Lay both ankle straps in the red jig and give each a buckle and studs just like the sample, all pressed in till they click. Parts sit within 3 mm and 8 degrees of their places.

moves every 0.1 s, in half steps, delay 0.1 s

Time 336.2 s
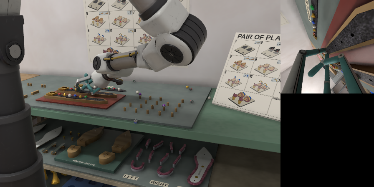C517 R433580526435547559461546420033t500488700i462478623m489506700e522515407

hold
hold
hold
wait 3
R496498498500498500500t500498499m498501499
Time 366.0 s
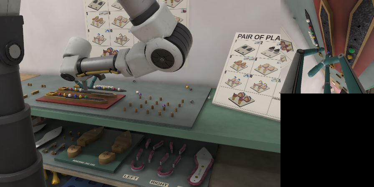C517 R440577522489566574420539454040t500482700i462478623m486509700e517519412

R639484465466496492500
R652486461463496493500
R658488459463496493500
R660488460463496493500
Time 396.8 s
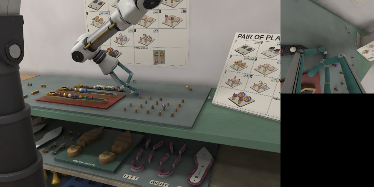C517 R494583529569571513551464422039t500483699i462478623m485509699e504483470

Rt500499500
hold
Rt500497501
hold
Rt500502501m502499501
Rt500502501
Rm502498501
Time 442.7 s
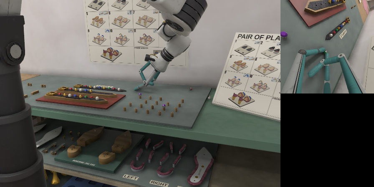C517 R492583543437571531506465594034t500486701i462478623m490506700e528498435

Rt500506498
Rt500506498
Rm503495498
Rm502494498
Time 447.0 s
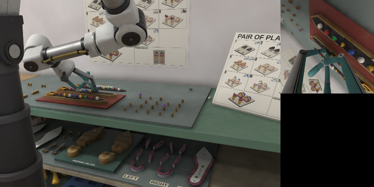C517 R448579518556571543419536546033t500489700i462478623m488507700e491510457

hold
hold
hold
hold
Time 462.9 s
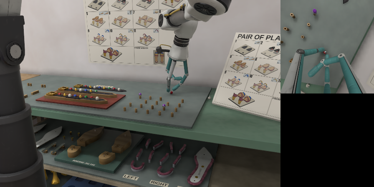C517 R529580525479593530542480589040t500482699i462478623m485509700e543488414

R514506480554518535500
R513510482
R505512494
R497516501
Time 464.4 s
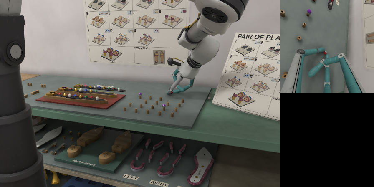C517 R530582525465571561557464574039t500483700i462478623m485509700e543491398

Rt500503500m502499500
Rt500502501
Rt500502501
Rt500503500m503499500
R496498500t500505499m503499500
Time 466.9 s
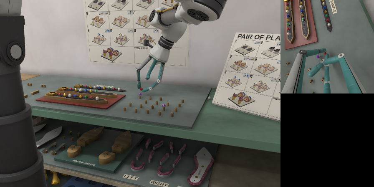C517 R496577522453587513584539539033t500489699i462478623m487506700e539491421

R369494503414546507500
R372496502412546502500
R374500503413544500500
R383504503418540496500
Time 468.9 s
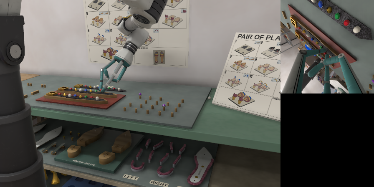C517 R458579520447573458583534455033t500489699i462478623m487506700e505494463

R496504498
hold
hold
R498500499
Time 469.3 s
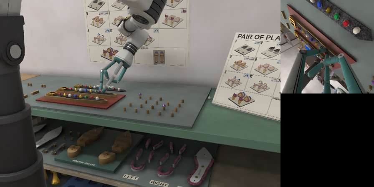C517 R458580520447573458583534455033t500489699i462478623m487506700e504495464

hold
hold
Rt500501501m506499499
Rm507499498
Rm507500498
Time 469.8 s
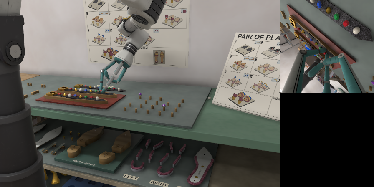C517 R458580520447573458583534455034t500488699i462478623m487506700e504495464

R496500498
hold
hold
Rt500496500m502501499
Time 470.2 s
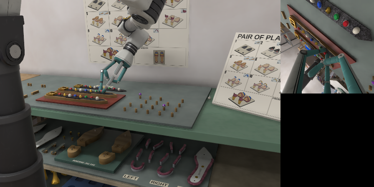C517 R458580520447573458583534455034t500488701i462478623m488507700e504495464

Rt500498499m500502499
Rm499503500
Rt500498499m498504500
Rt500496500m497504501
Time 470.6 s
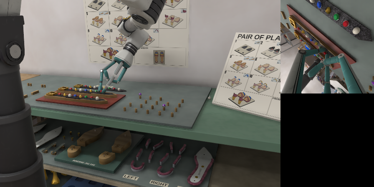C517 R458580520447573458583534455036t500486700i462478623m488508699e504495464

R496498498503500499500m498504501
Rt500495501m500501501
Rm502499501
hold
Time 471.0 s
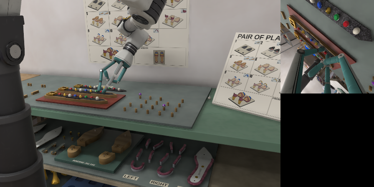C517 R457580520447574458583534455041t500481700i462478623m485510700e504495463

Rm502498500
Rm503498500
Rm503498499
hold
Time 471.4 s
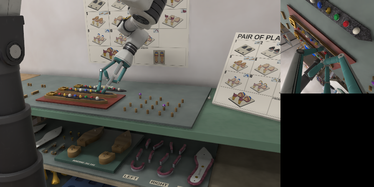C517 R458580520447574458583534455042t500479700i462478623m485508701e504495463

hold
hold
hold
hold
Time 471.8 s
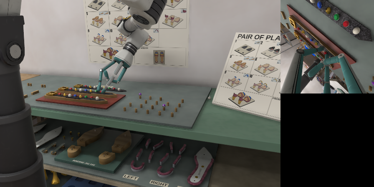C517 R458580520447574458583534455041t500479700i462478623m486507700e504495463

hold
hold
R498496499
R498486499
R499474497
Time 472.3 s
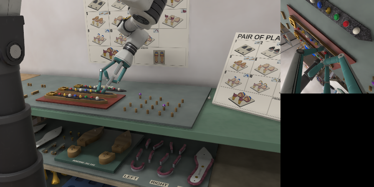C517 R458580520447574458583534455041t500479700i462478623m486507700e504495463

R506466496504494500500
R521464494512484499500t500501500
R546466491526466497500t500502499e544474483
R574468489538450496500t500503499e557470474
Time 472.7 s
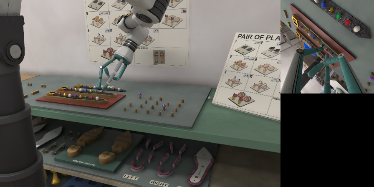C517 R459576520448575459584535459040t500479700i462478623m488507700e507493462

R598474485544438497500e565466467
R613480483545430495500
R620484482541426493500t500501500
R622488482537426492500
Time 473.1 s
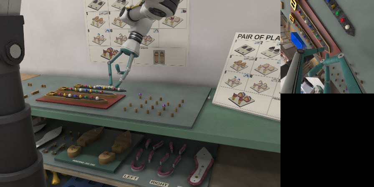C517 R474573518461584463592539494038t500482700i462478623m488507700e517489457

R624492482533424492500
R626494483529424492500
R626496483525422490500
R627498482521422488500e542472463
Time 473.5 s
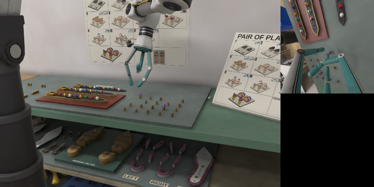C517 R495572516480593468586532539037t500482700i462478623m488507700e526484451

R627500482520422487500e542470463
R627500482516422485500
R627502482511422486500
R624504482508420484500
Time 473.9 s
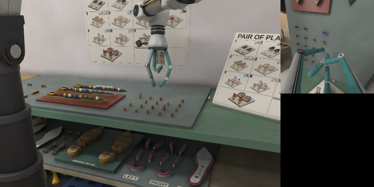C517 R518573515498597475563521575037t500482700i462478623m488507700e533480444

R624506482502420481500
R624508482499420479500
R624510482495420478500
R621512483493420477500e521484470
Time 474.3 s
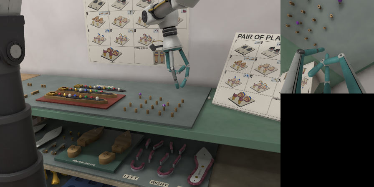C517 R539574513517597481526514595037t500482700i462478623m488507700e538477439

R609516482491426478500
R594518485488434479500
R568520488491450482500
R546518493493468488500
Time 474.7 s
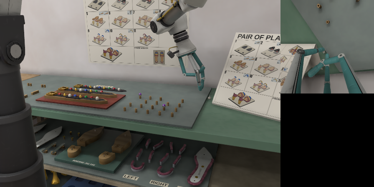C517 R559577511535593488487518598037t500482700i462478623m488507700e541475434

R523512493
R509504495499494497500
R501500498
hold
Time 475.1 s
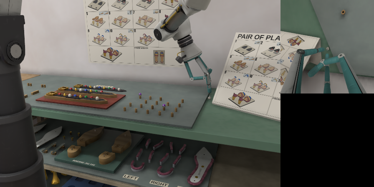C517 R566579510541591490475522594037t500482700i462478623m488507700e541476433

hold
hold
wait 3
R489518499496500480500
R484536501492502465500
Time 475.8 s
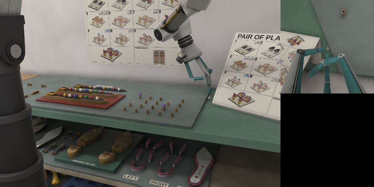C517 R566579510541590490475522594037t500482700i462478623m488507700e541476433

R486544502492502465500
R496532503
R503520499
R505512494
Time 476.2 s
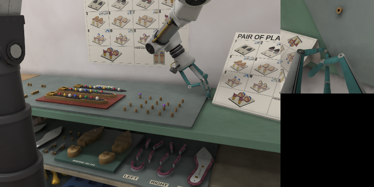C517 R566585510555582487480529594037t500482700i462478623m488507700e536482439

R502506496
hold
hold
hold
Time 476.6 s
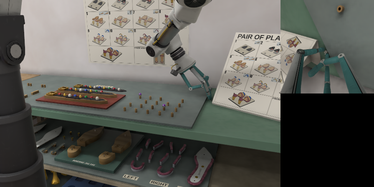C517 R566587510556582487480529594037t500482700i462478623m488507700e535483439

hold
Rt500502501m503498500
hold
Rt500503500
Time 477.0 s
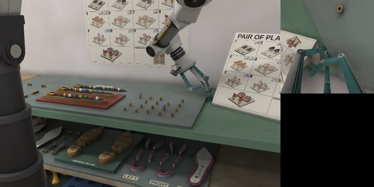C517 R566587510556582487480529594036t500483700i462478623m489506700e535483439

Rt500504499
Rt500505499m501500499
Rt500505499
Rt500505499
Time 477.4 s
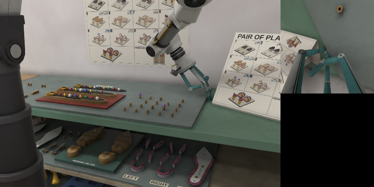C517 R566587510556582487480529594033t500486700i462478623m490507700e535483439

Rt500505499m501497499
Rt500505499m502495499
Rm502494499
hold
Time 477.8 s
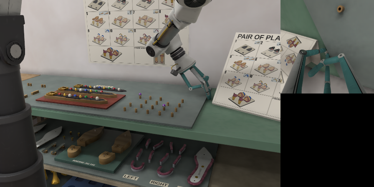C517 R566587510556582487480529594033t500489700i462478623m489507700e535483439

hold
R495484497509504504500
R489472495519512511500
R477460489541528525500e551466422
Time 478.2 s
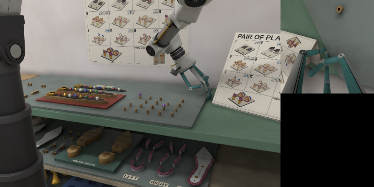C517 R566586510555583488480527594033t500489700i462478623m488506700e535483439

R463456484560544540500
R451460481573556555500
R445466480578564564500
R441476480573568573500
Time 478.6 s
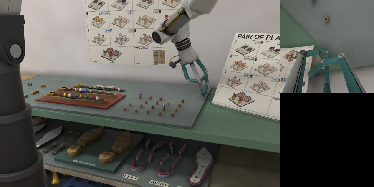C517 R559581509534594506501493600032t500490700i462478623m488505700e544478424

R438486481569568578500
R440496482560566582500
R445506485551560583500e511482405
R460514487538546568500
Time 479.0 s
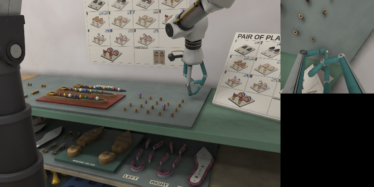C517 R548580508500594534545469584032t500490700i462478623m488505700e550475401

R475518492526532548500
R485516495
R490508497506508512500
hold
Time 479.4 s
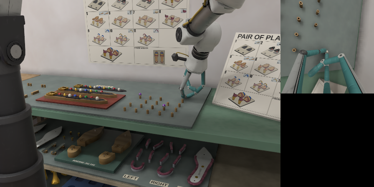C517 R543582508484586548567474570032t500490700i462478623m488505700e551473393

hold
R496498498
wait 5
R496500498
R496504498
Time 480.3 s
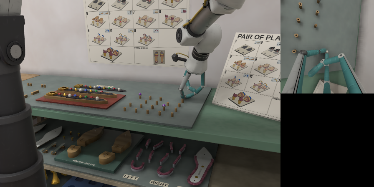C517 R542582508483586549568474569032t500490700i462478623m488505700e551474392

R496506498
hold
Rt500499500m502501500
Rt500498500
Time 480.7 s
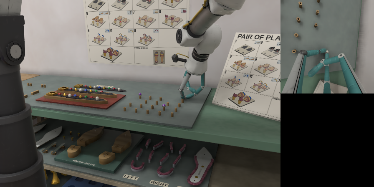C517 R542583507483586549568474569031t500490699i462478623m489505700e550474393

Rt500497500
hold
Rm501500500
Rt500500501
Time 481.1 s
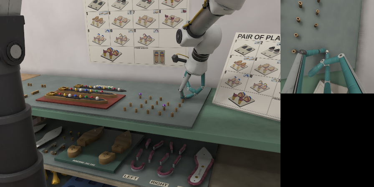C517 R542583508483586549568474569032t500488699i462478623m490507700e550474393

Rt500498501m498501500
Rt500497500
Rt500498499m497500499
hold
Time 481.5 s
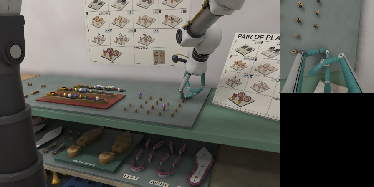C517 R542583508483586549567474569033t500488699i462478623m489507699e550474393

Rt500497500m496501500
Rt500496500m494501501
Rt500495501
Rt500494502
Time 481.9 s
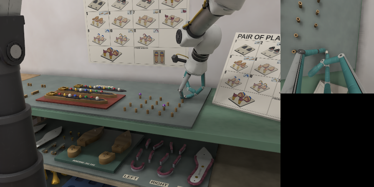C517 R542583508483586549567474569035t500486698i462478623m488508699e550474393

hold
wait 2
R496488498
R496478498498498499500
R496472500499482488500
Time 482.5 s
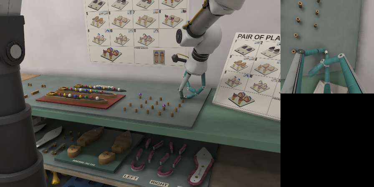C517 R542583508483586549568474569038t500484699i462478623m486508699e550474393

R495470502499462475500t500502499m502501500
R494476504498434459500t500502499
R493480505495414446500t500501500m501500500
R492486507493400441500
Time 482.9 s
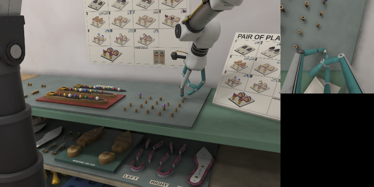C517 R542579508485588545552468579039t500483699i462478623m485509699e551472393

R492486507490394442500e502490541
R493488505489390444500e502488546
R491488505486386446500
R491490505484384450500
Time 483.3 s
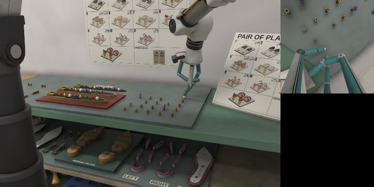C517 R542578508491593535490464593040t500483700i462478623m485509699e551471399

R492490507482384454500
R492492507481384457500
R492492507479382461500
R492494507475382464500e493488561
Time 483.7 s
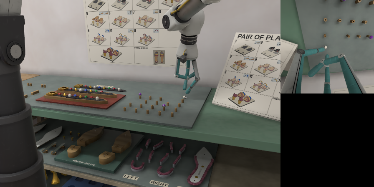C517 R541577508498597523429482568040t500483700i462478623m485509699e551470407

R490494506474380467500e492486563
R492494507471380473500e489484568
R493494505469380476500
R493494505468380480500
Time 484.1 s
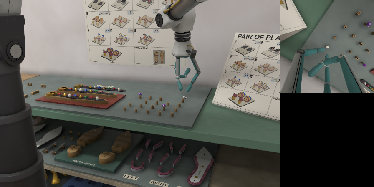C517 R541577509505599511401504510040t500483700i462478623m485509699e549468417

R491496505466380483500
R491498505462380486500
R491498505461382490500
R492498507459382493500e474488572
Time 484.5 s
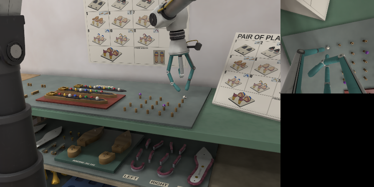C517 R541577509513599498417510446040t500483700i462478623m485509699e547467427

R492500507456386499500
R493502505462400501500
R494504504468420502500
R496504500479448501500
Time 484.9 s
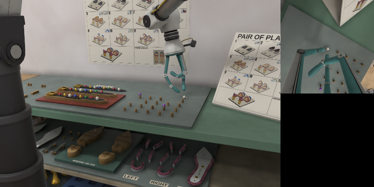C517 R540577509520597486465494407040t500483700i462478623m485509699e542465439

hold
hold
hold
hold
